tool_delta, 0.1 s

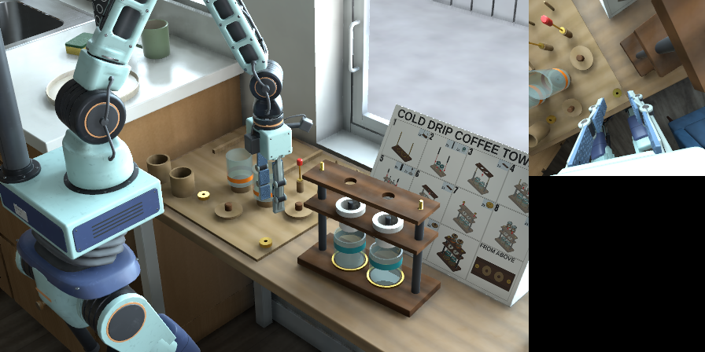R -29 1004 1536, 0 100 0, 49 0 -87, 50. Base. Camera 1881, -2 53 85, 100 4 0

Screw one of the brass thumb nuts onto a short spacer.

R488497545500501496497
